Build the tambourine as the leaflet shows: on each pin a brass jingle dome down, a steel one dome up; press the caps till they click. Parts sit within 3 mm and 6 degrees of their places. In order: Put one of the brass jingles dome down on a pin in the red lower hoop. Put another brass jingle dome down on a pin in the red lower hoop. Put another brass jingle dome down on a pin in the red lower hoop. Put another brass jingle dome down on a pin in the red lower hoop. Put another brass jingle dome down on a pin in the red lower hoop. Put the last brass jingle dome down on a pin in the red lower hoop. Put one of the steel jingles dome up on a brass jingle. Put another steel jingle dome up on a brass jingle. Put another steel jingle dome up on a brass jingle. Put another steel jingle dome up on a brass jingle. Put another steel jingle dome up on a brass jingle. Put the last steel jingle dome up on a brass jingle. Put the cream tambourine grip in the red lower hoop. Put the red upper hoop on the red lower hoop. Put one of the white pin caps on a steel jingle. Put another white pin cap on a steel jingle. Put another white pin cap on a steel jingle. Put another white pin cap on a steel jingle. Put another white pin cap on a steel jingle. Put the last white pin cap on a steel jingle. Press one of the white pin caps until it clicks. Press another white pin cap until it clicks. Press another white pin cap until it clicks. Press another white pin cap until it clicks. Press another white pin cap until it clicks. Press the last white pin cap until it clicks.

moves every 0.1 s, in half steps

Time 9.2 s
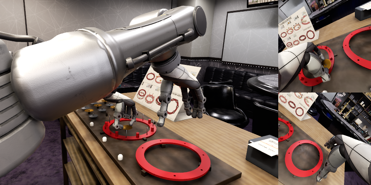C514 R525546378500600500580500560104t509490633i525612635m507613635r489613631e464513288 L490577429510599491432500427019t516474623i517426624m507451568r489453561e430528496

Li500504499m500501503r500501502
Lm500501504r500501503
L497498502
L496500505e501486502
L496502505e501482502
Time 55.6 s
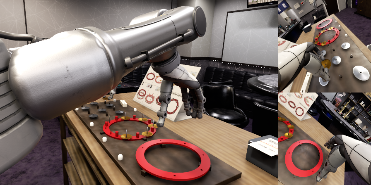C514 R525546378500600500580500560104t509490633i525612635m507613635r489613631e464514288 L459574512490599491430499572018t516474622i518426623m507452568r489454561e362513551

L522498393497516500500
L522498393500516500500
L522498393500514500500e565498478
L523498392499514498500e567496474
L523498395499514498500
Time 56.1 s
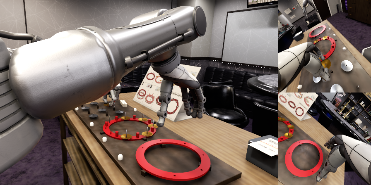C514 R525546378500600500580500560104t509490633i525612635m507613635r489613631e464513288 L465574484488599492441499580018t516474622i518426623m507452568r489454561e379513546

L520504402499512498500
L519506413499510498500
L510514439
L504516465499504498500
hold
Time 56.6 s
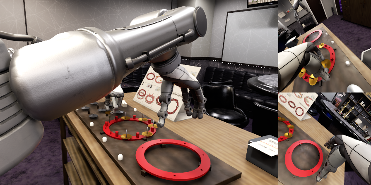C514 R526546377500600500580500560104t509490633i525612635m507613635r489613631e464514288 L469576465488599493447500585018t516474622i518426623m507452568r489454561e392515539

L498502497
hold
hold
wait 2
L497500502
L496500505
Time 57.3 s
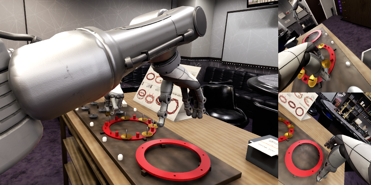C514 R525546378500600500580500560104t509490633i525612635m507613635r489613631e464514288 L470577464488599493448500585018t516474622i518426623m507452568r489454561e392516539

hold
hold
L497498500
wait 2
L499500498
L499502498
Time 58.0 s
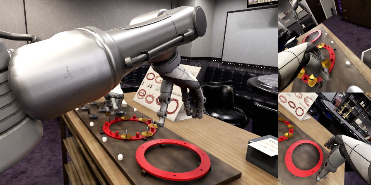C514 R525546378500600500580500560104t509490633i525612635m507613635r489613631e464514288 L470577465488599493448500585018t516474622i518426623m507452568r489454561e392516539

L497506500
L496508501e503498498
L496510501e503498498
L498508501e503502498
L498508501e508512497
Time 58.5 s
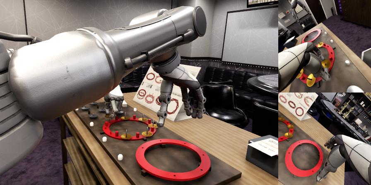C514 R525546378500600500580500560104t509490633i525612635m507613635r489613631e464514288 L470580465488599493448500585018t516474622i518426623m507452568r489454561e392516539

L497508500
L497508500
L497510500
L498508501
L497508502
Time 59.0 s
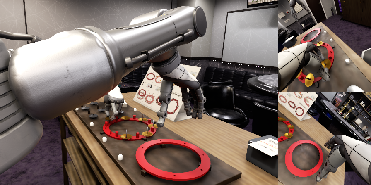C514 R525546378500600500580500560104t509490633i525612635m507613635r489613631e464513288 L470582464488599493448500585018t516474622i518426623m507452568r489454561e392518539

L497508502
L497510500
L497510500
L497508500
L497508500
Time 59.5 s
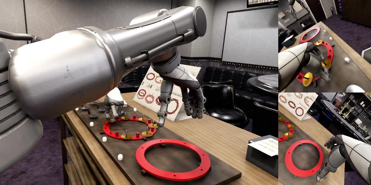C514 R525546378500600500580500560104t509490633i525612635m507613635r489613631e464513288 L470585464488599493448500585018t516474622i518426623m507452568r489454561e393519539

L497506500
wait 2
L498498501
hold
Lt500494499i500505499m500500501r500499500
Lt500499499i500500499m500501505r500501504
Lt499504500i499495500m500499508r500502509
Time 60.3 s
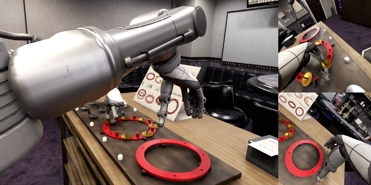C514 R525546378500600500580500560104t509490633i525612635m507613635r489613631e464513288 L470586465488599493448500585018t516473622i517426624m507452569r489454561e393520539

Lt499506500i499494500m500501511r500501508
L496490501t499506500i499493500r500501506
L496476501i500497500r500501503
L497466500500498500500t500501500r500501502
L496466501500494500500
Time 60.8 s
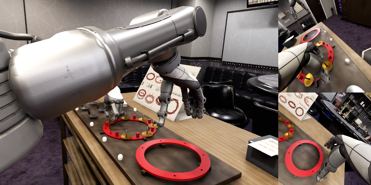C514 R525546378500600500580500560104t509490633i525612635m507613635r489613631e464513288 L470582464488599493447500585027t515479622i517419623m507453580r489457571e392518539

L492468506500484500500
L487468512500476500500e477466509
L477472516500468500500
L472478520500464500500
L468486521500462500500
